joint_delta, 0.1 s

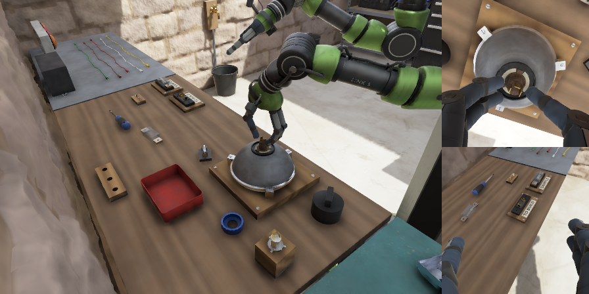R joints 32 -6 125 40 -73 78, 530 -431 283, 62 -44 -65, -57 -82 0, 126, tips 0 -75 146, 12 74 147, -12 74 147. L joints -29 18 86 14 -66 155, 565 -64 148, 3 3 -100, 62 -78 0, 27, tips 0 22 145, 12 -22 146, -12 -22 146. Torso joints 749. Camera 782 540 589, -13 -79 -59, -98 21 -7

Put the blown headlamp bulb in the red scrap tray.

R500500500500500500500 L511501470531521489504t500502500i500499500m500498500
